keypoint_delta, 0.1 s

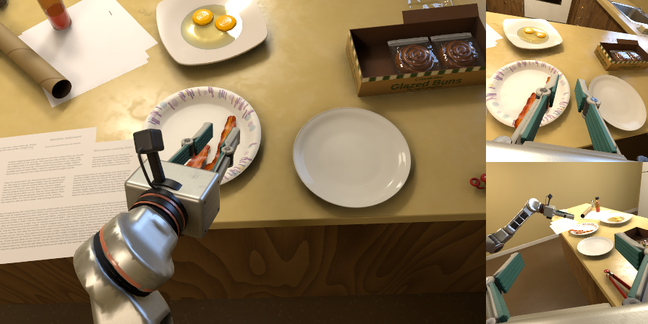R 496 444 192, -96 11 26, 26 0 96, 144. L -68 568 365, 29 45 84, 95 -6 -30, 30. Camera 716, -5 87 49, 100 6 0

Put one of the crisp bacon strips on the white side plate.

R500500500499500495501500504 L489551542496518490497514493
